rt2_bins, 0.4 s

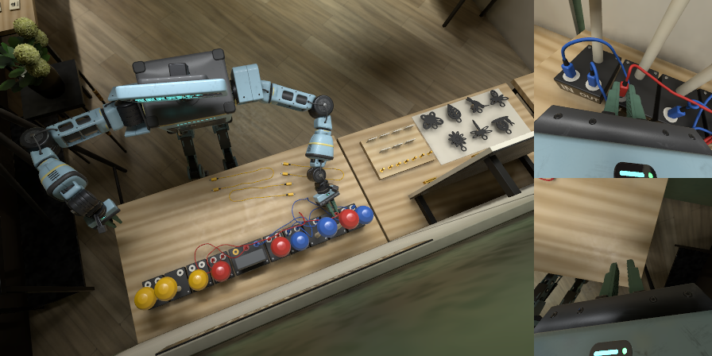R 475 -395 1002, 17 10 -98, 49 -87 0, 16. L 619 539 857, 83 29 -48, 32 -95 0, 13. Base. Camera 848 85 2208, -33 13 -94, 24 97 5

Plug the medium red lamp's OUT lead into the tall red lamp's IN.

0 128 128 128 128 128 128 218 126 127 115 124 141 128 255 128 128 128
